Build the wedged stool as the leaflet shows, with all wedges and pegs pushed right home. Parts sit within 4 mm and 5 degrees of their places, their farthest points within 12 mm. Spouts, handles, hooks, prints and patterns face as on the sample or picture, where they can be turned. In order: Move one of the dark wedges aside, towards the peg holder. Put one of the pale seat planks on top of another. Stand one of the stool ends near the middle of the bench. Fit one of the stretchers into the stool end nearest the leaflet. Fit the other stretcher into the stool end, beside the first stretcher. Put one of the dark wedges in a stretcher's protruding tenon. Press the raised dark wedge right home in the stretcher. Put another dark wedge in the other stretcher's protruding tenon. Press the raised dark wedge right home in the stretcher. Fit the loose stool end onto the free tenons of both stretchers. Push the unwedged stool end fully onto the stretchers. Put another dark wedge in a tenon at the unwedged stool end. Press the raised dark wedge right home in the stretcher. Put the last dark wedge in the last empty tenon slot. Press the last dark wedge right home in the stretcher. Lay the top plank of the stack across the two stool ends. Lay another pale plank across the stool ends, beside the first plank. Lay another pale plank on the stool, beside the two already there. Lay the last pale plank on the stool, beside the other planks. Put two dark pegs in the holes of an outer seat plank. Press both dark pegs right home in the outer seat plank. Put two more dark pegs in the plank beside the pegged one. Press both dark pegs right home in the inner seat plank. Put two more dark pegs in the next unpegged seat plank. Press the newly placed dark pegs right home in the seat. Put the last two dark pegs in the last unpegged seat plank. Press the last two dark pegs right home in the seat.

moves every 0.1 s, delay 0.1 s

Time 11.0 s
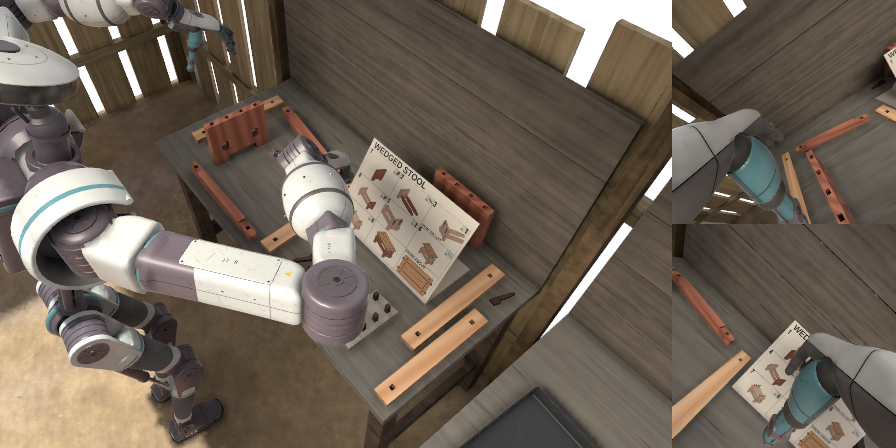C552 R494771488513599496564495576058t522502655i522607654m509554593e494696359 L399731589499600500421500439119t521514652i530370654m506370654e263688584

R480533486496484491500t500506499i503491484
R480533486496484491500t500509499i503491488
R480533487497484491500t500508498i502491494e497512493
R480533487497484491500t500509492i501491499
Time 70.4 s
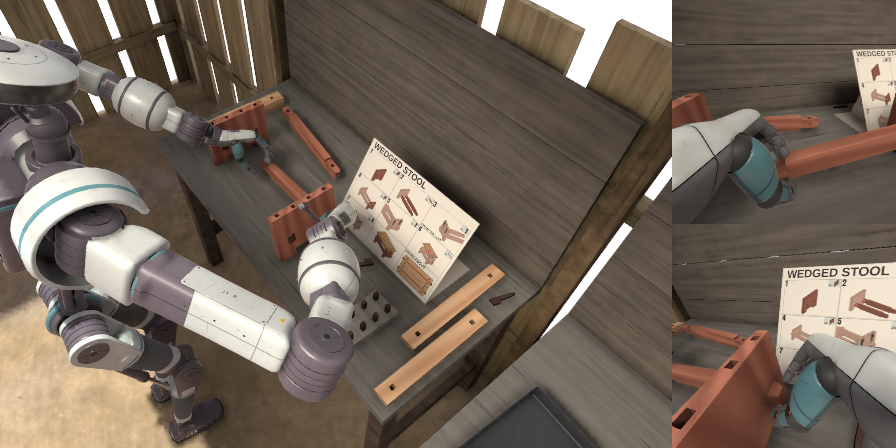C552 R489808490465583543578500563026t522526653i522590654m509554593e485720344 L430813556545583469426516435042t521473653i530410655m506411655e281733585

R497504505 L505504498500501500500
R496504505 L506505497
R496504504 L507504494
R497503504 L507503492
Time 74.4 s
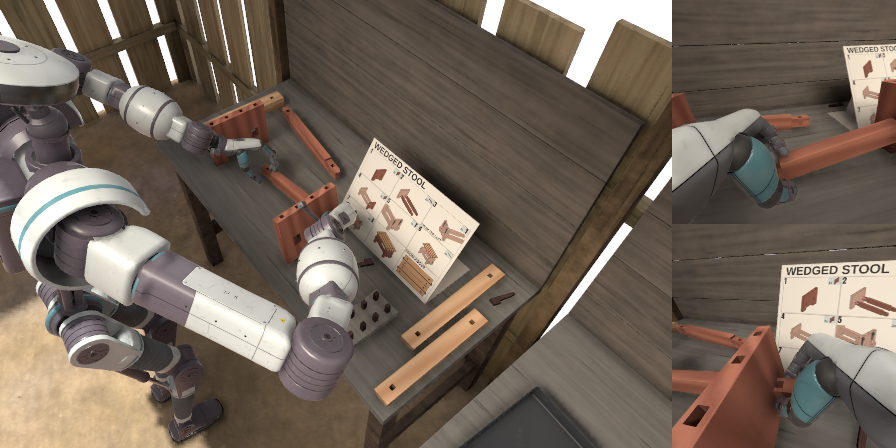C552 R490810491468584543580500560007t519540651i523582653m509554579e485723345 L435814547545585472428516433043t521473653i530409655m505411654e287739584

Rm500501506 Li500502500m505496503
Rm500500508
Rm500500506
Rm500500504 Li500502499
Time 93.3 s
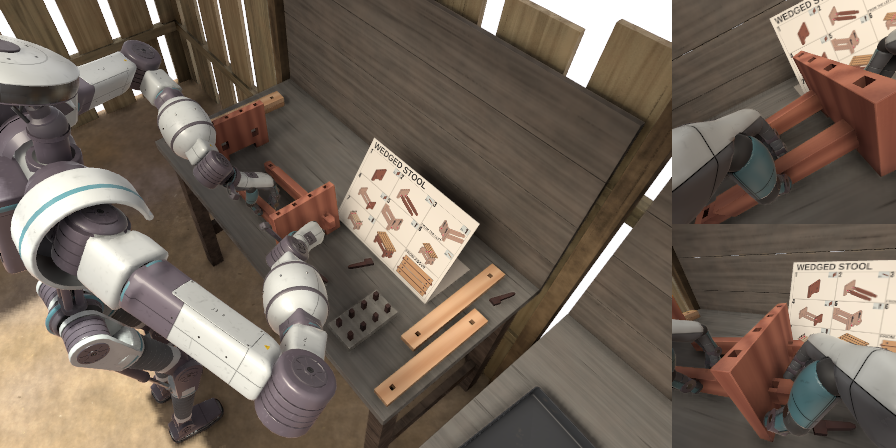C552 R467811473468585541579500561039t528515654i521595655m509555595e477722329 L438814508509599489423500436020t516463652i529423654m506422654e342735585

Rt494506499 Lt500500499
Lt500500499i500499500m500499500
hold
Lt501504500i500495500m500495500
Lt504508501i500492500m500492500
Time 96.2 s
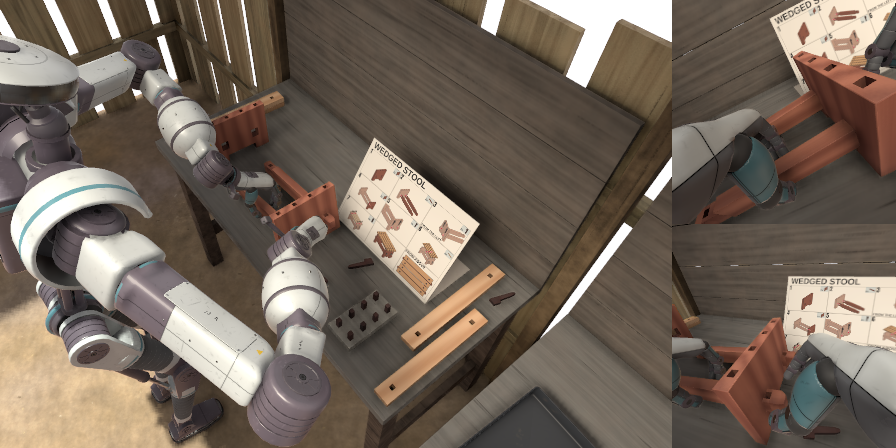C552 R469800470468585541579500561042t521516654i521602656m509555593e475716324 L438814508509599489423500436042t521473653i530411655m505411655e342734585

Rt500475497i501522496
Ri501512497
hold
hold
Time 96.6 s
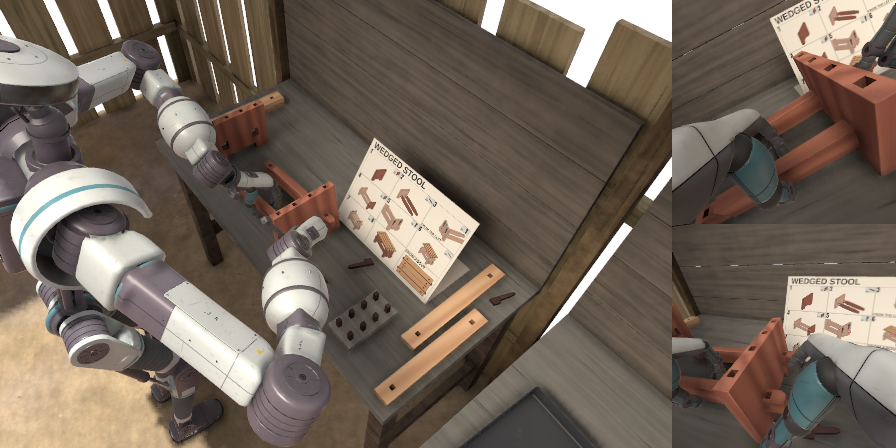C552 R469800470468585541579500561084t521488652i521630653m509555593e475716324 L438814508509599489423500436042t521473653i530411655m505411655e342734585

Rt501499500
R501501498499499499500t500508501i500496501 L500498500
R503504496498498498500t500512501i500493502 L500495500
R507508493496497496500t500514501i500491502 L500488500
R510513489493496494500t500511500i500491501 L500482500500501500500e501488504
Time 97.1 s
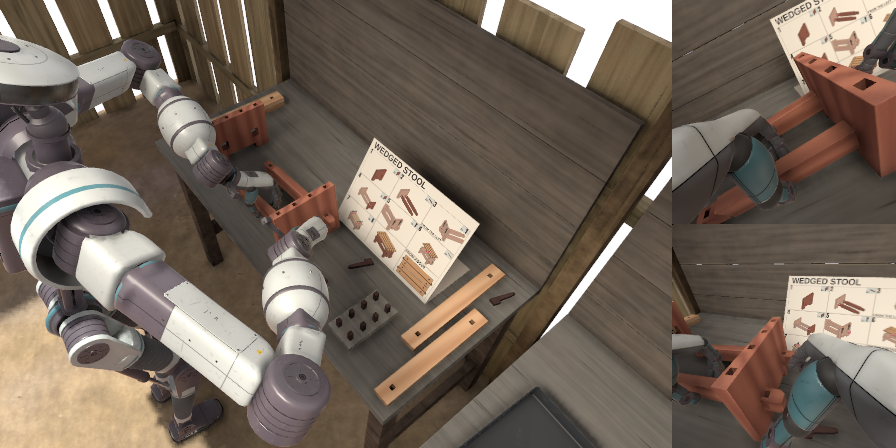C552 R470801469469586540578500562075t521494653i521626654m509555593e475715323 L438813508509599489423500436042t521473653i530411655m505411655e342734585

R513517484491495492500t500511500i500490500 L500476500501503500500e502482505
R517521481489494490500t500510500i500490500 L500472500502506501500e501479506
R518523480488493489500t501510496i500490500 L501469499503510502500e501476507
R517525480488493489500t502510488i500490496 L501469499504514502500e499471508
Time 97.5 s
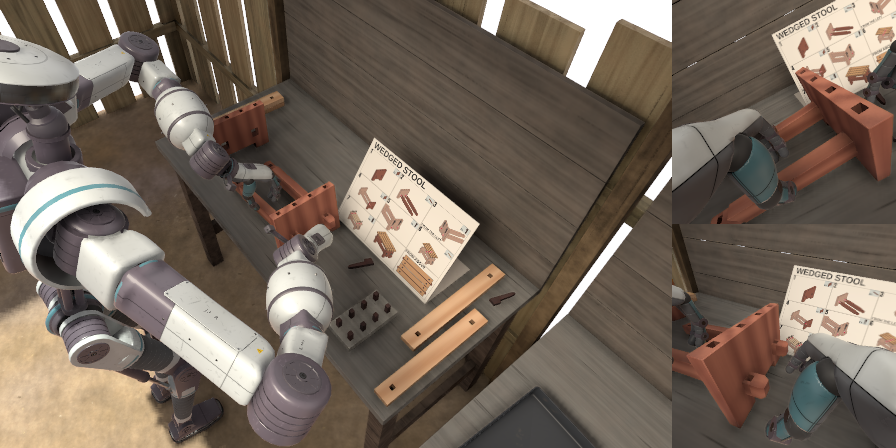C552 R476808462477593527574499568054t521509653i521612655m509555593e475714324 L438803508508599490420501440042t521473653i530411655m505411655e342727587

R515523483490494491500t503510483i501490491 L501469500504517502500e497469508
R512520487493495493500t502507486i502491486 L501469500504518503500e496468508
R507517492495497495500t501506492i503492485 L500473499503517503500e496471506
R504511496497499497500t500508497i502491490 L501474499503514502500e496473505
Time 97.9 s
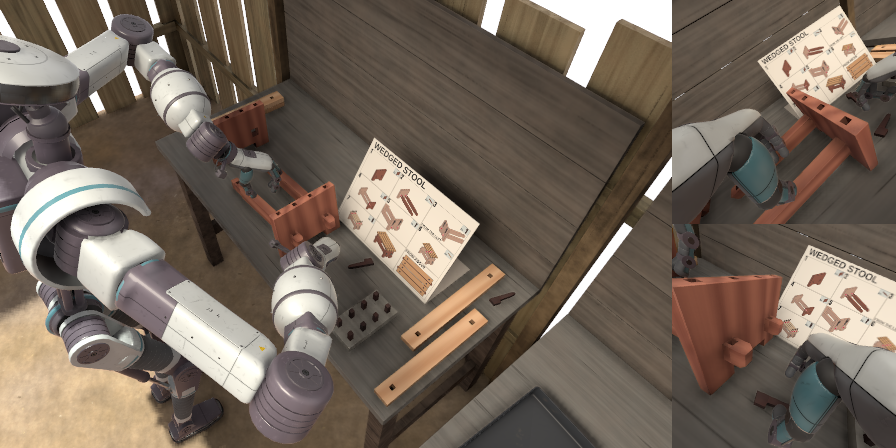C552 R482818454487599511567500574033t524522637i523597645m509555593e476715325 L438790508503600495408501460042t521473653i530411655m505411655e341715591

R501506498t499510498i501491495 L500481500503511502500e497479503
Ri501490499 L500487500502508501500e498486502
Ri501495500 L500493500
Rt501500500i501496500
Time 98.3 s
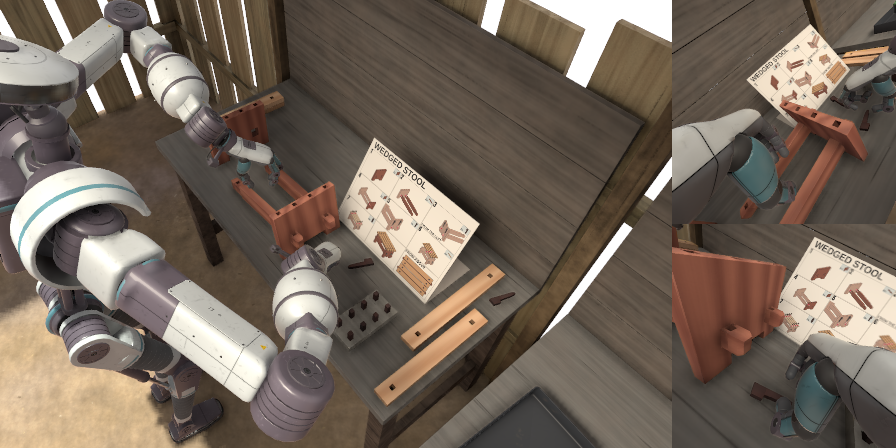C552 R484821453490599509566500575017t524533633i525585635m509555593e476716326 L438781508501600500403501476042t521473653i530411655m505411655e340706592

L500499500500501500500
Rt500501500i500498500
Rt500501499i500498499
R500502500t499500500i500499500
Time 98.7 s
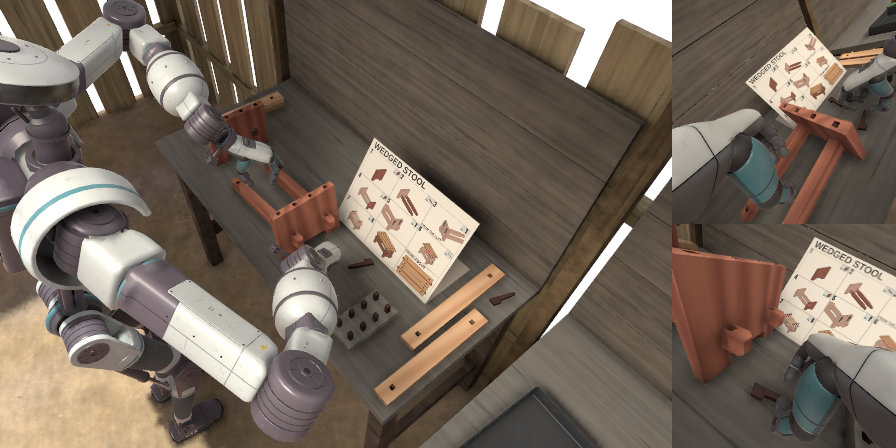C552 R484821453490599509566500575014t524533633i526581635m509555593e476716326 L438781508501600500402500478042t521473653i530411655m505411655e340705592

R500505500t500501500i500499500
R500509501t501507498i501494498m500500497
R500514501t500501500i500501500m500499500
R500517500500499500500m500500501e503505506
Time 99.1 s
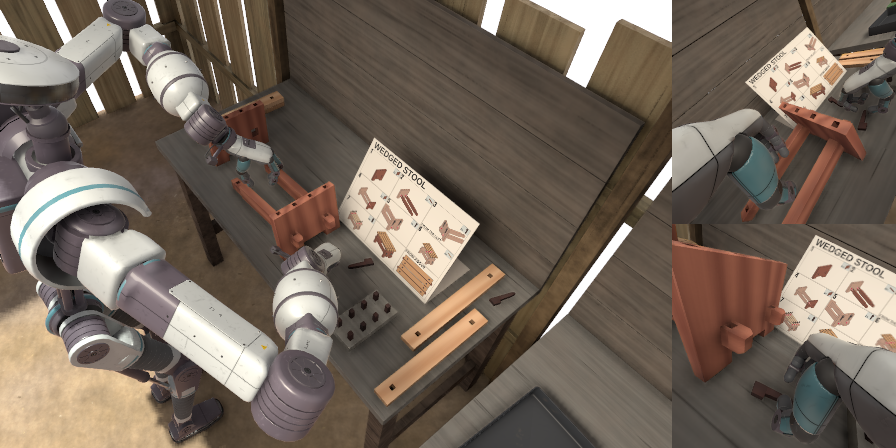C552 R484823453490599509566500575010t524536632i526579634m509555592e476717326 L438781508501600500402500478042t521473653i530411655m505411655e340705592

R500517500e503505506
R500514500t500499501e502506505
R500511500e501506503
R500506500e500503502
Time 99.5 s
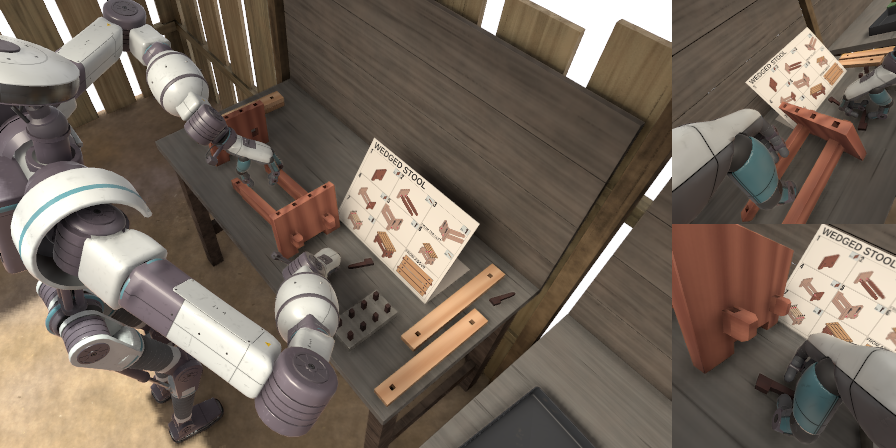C552 R484830453490599508566500576012t524535633i526581635m509555593e478720329 L438781508501600500402500478042t521473653i530411655m505411655e340705592

R500503500
hold
hold
Rt500503501i500497501
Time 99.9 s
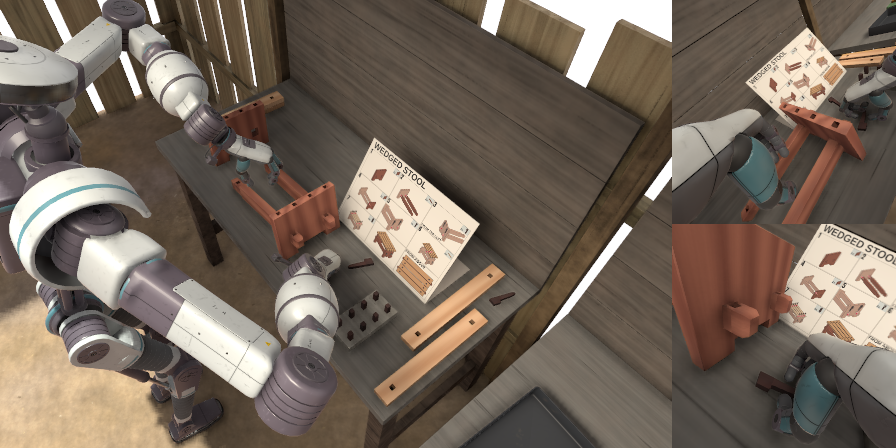C552 R483831453490599509566500576012t524536633i526581635m509555593e478720329 L437781507501600500402500478042t521473653i530411655m505411655e340705592

Rt500505501i500496501
Ri500496500
Rt500502500i500495500
Ri501495500
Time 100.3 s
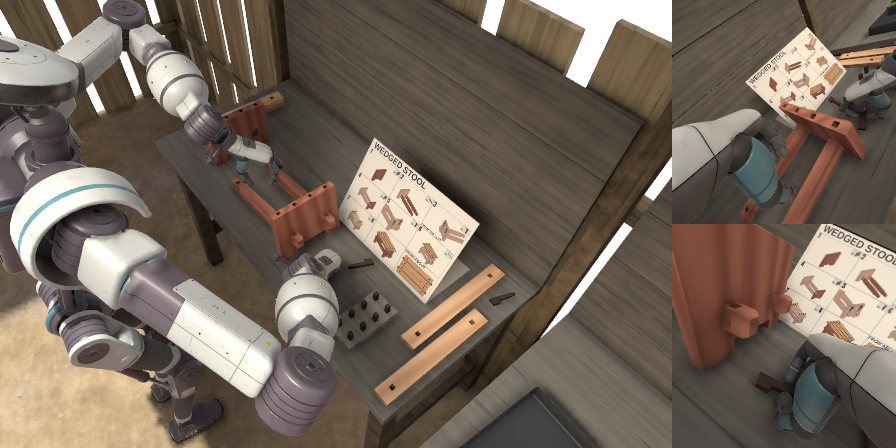C552 R484831454490599509566500576006t524540633i526578635m509555593e478720329 L438781508501600500402500478042t521473653i530411655m505411655e340705592

Rt500501500i501496500
Rt500502501i501496501
Rt500503501i500496501
Rt500503501i500496501
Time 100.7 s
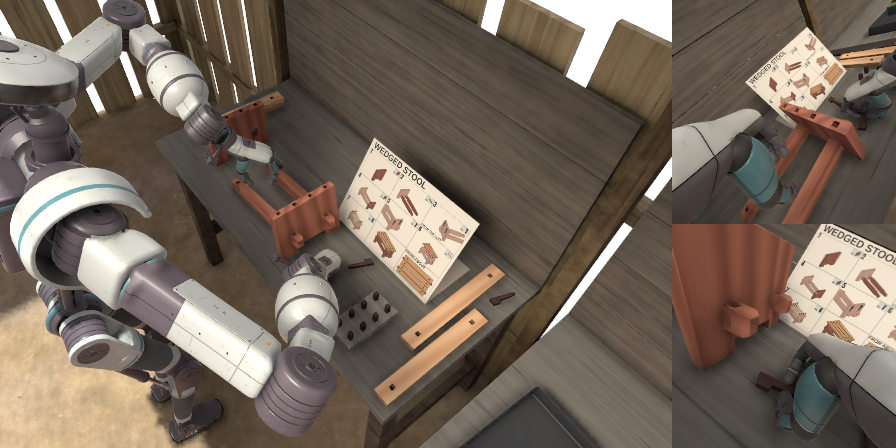C552 R484831453490599509566500576002t524541633i527572635m509555593e478720329 L438781508501600500402500478042t521473653i530411655m505411655e340705592

Rt500499500i500499500
Rt500502499i500498498m500500498
Rt501505498i501495497m500499496
Rt501506498 L501500500
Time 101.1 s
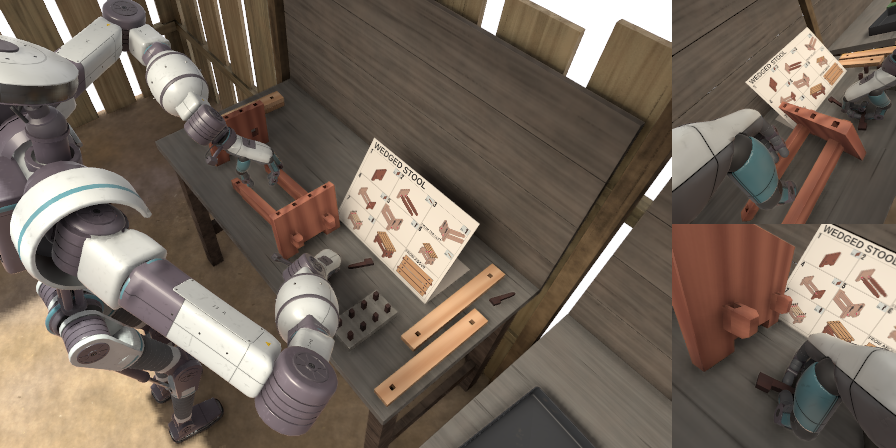C552 R484831454490599509566500576000t524542633i527571635m509555592e478720329 L438781508501600500402500478042t521473653i530411655m505411655e340705592

Rt501506498i501494498m500500496
Rm500500496
Rm500500496
Rm500500496
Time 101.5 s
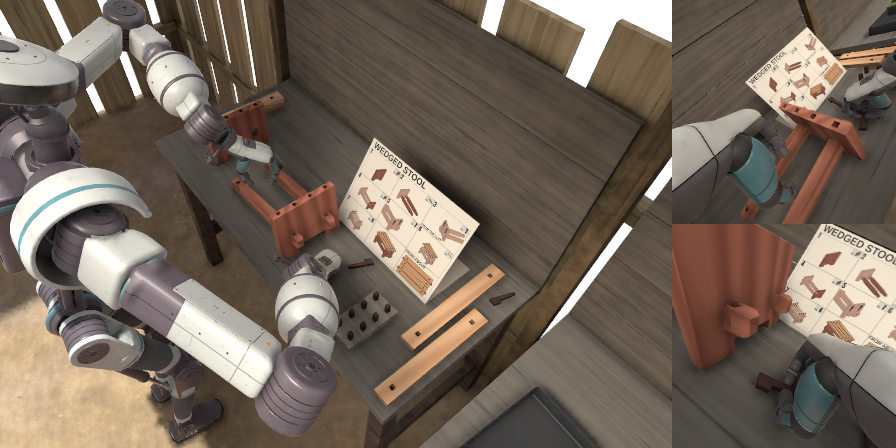C552 R484832454490599509566500576000t524543632i527570635m509554587e478720329 L438781508501600500402500478042t521473653i530411655m505411655e340705592

Lt501501501i500497501m500501499
Rm500500496 Lt500510502i498488502m501511493
Lt500524502i495474501m502529472
Rm500501497 Lt500533499i493467498m502530455
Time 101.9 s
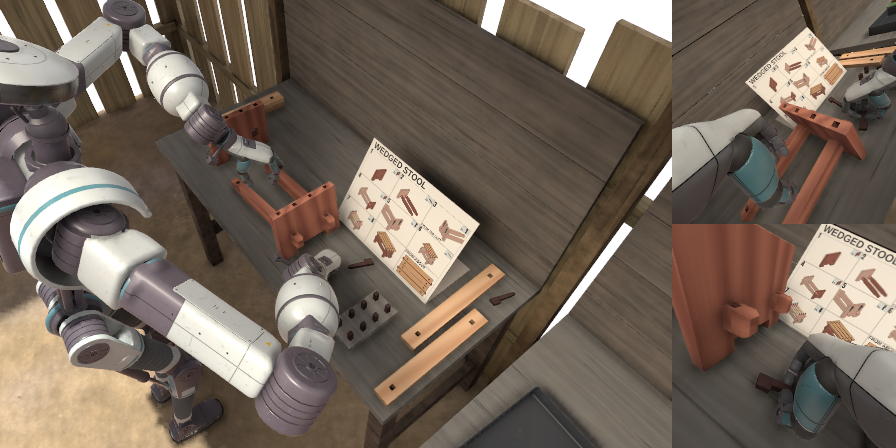C552 R484832454490599509565500576000t524543632i527570635m509554582e478720329 L438781508501600500402500478046t521476654i529406656m506415652e340705592

Lt501529497i496474497m499518453
Li496484496m500508473
Li497495498m501503490
Lm501501494
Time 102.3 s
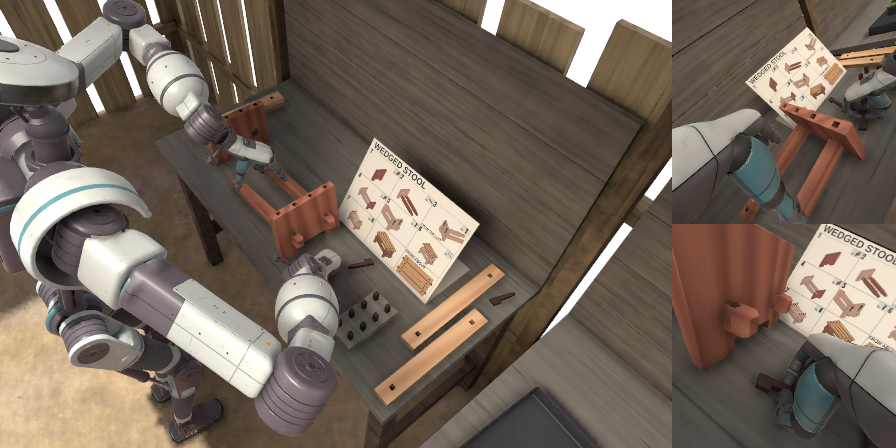C552 R484832454490599509565500576000t524543632i527570635m509555580e478720329 L438781508501600500402500478083t522512652i524372654m508445599e340705592

hold
R500501499 L502499498500499500500t500493501i500504501
R500498499 L504496495499498498500t500489501i500507502
R500493500 L508491489499496496500t500488501i500509502
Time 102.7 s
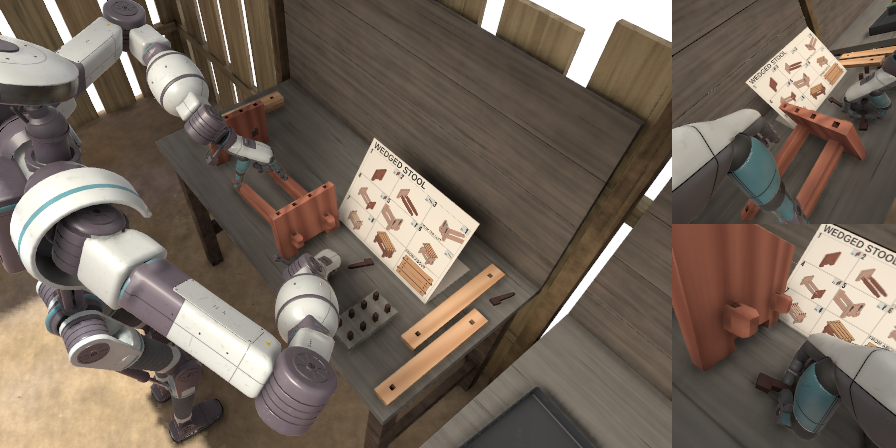C552 R484831454490599509565500576000t524543632i527570635m509555580e478720329 L438781507501600500403501477082t522511652i522372653m509446593e341705592

R500487501499499502500t500504499i501495498m500501499 L512485483499494494500t500489500i500510500
R499483502498497505500t500502499i501497498 L516480476499492491500t500489500i500510500e530505491
R500480504498496508500t500502500i500498499m500500501 L521476470498490489500t500489500i500509500e539507487
R501477506497495511500 L524474467498489488500t500489500i500509500e545509482
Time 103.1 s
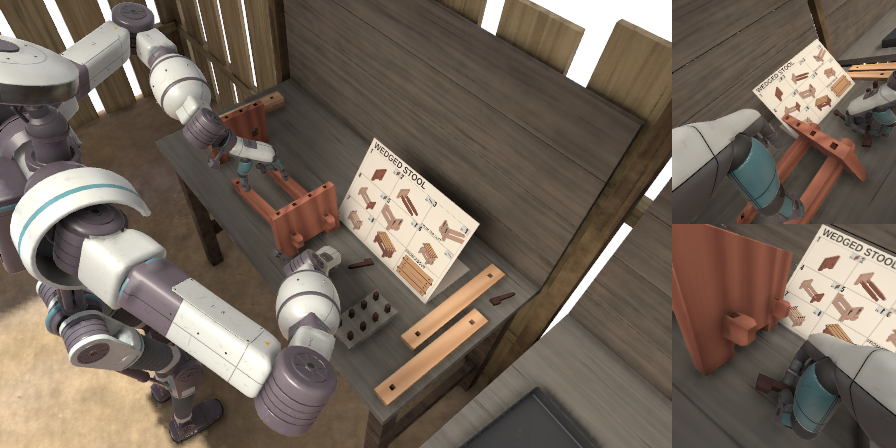C552 R483827454487599507564503577000t524543633i527570635m509556579e478717329 L443775501510600498405509469060t522496653i522385655m509446593e348707590

R501476507495493514500t501503499i501497498 L525473466498489488500t500489500i500510500e548510478
R501476509495492516500t501504498i501496498 L524474466498489488500t500490500i500511500e550510474
R500477509495492516500t501505498i501495498m500500499 L524475466498489488500t500491500i500511500e552510471
R500476509495492516500 L524477468498489488500t499491500i500511500e549509469
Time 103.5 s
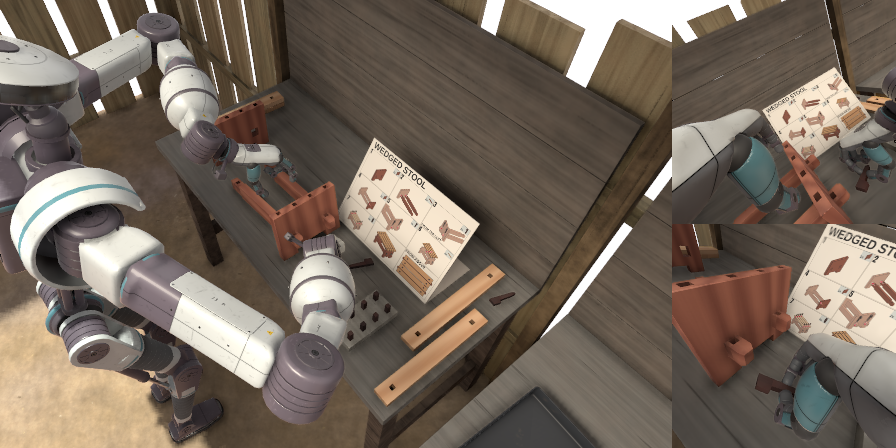C552 R482817456468595500555519582000t524543633i528570635m509556580e481710332 L454763486527596498414523454040t522482653i522398655m509446593e368711581

R499475509495492517500t501506498i501494497 L522482471499490489500t500492500i501510500e543508469
R499476510495492517500 L519491477499493492500t500491500i501510500e533508474
R499477509495492516500t501507498i501493497 L515498485499495494500t500498499i500505499e522508481
R499477510495492516500 L510503493t502481495i503521495m500500497
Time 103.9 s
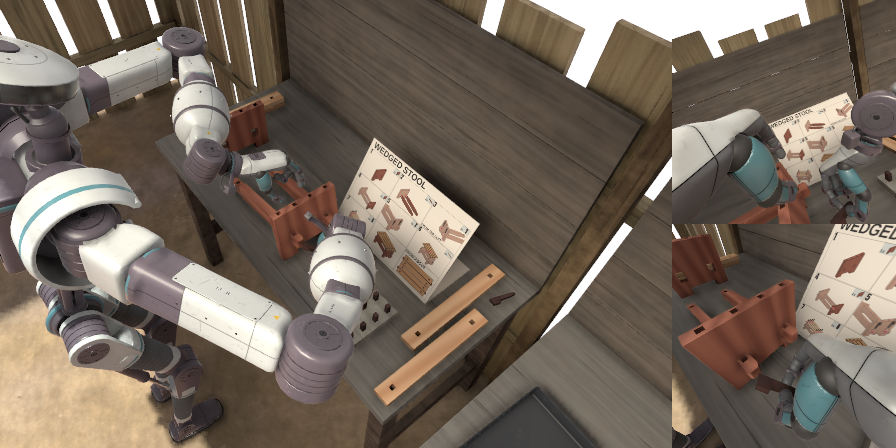C552 R481806460448585489539535585000t524543633i528570635m509556579e486706339 L464755474541591500426534442022t521472653i522412655m509446593e387715569

R499476510495492517500 L506504498500499498500t500500501i500502500m500499500
R498477510494491517500e512500529 L503505500t500501501i500499501
R498478509494491516500e512500531 L501503500t500494499i501505499m500499500
R499477510495492516500e510501530 Lt503471490i505528490m500500496
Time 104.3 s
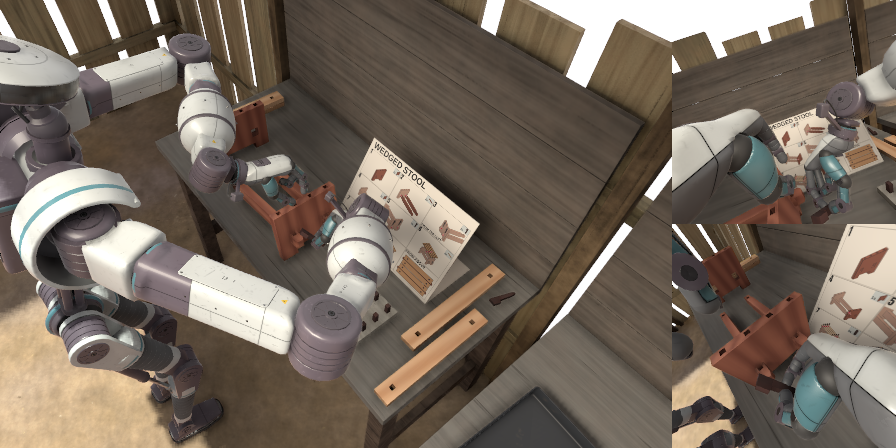C552 R480796463432569476519549585000t524544633i527570636m509556579e490707350 L468756472544590501429536440014t522466653i523419654m509445593e390717566

R498479509495492516500 Lt500499500i500499500m500501500
R498478509495492516500 Lt498513503i497486504
R498479509495492516500
R498480509495493515500
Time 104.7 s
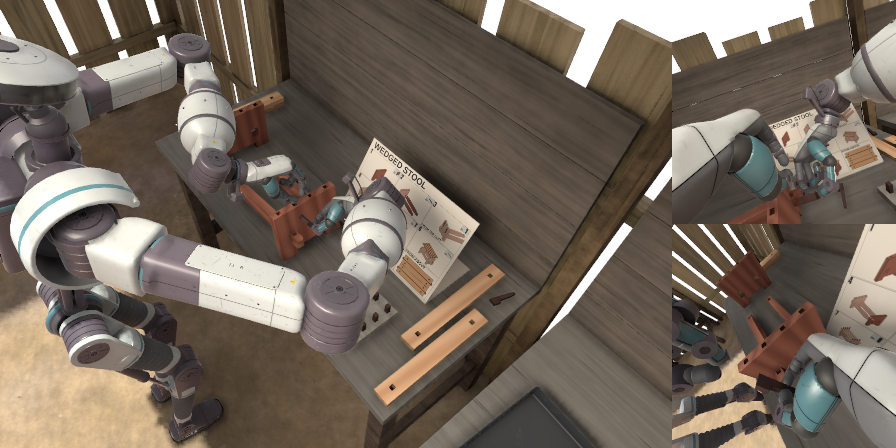C552 R478785466422550463496556583000t524544633i527570636m509556579e494708362 L468756472544590501429536440004t522459651i524424653m509446592e390717566

R498483508495493513500 Lt500502501
R498487506496495510500
R498491504498497507500
R499495501499498504500t501505498i501494497m500500499e502499509
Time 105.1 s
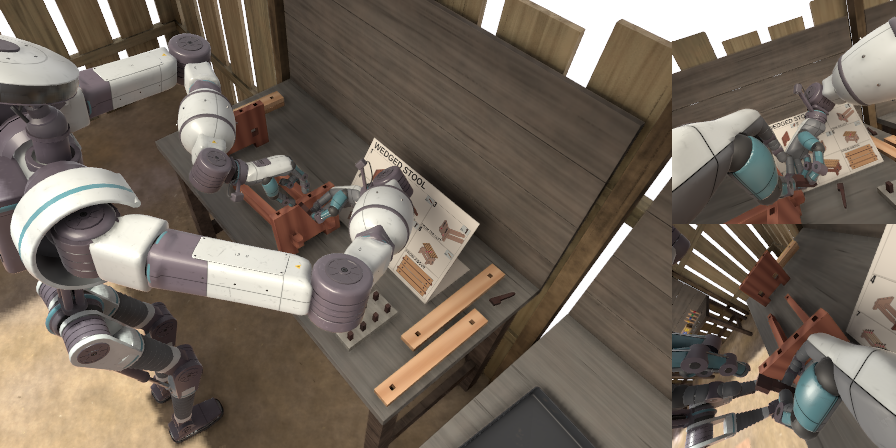C552 R477777469418532453478559578000t524544633i527570636m509556579e496710373 L468756473544590501429536440014t521467653i523418654m509446592e390717566

Rt501503499i501496498
Rm500500501
Rt500503499m500500502
Rm500500502
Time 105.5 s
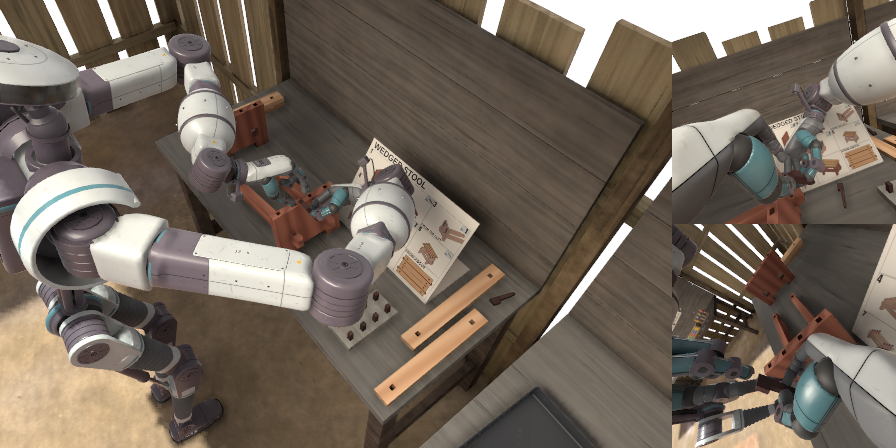C552 R477775469418529451475559577000t524543633i528570636m509556579e497710375 L468756472544590501429536440014t521466653i523418654m509446592e390717566

Rm500500502 L501502499501499501500
L502505498502497502500
L505509496502496502500
L508514496502495503500
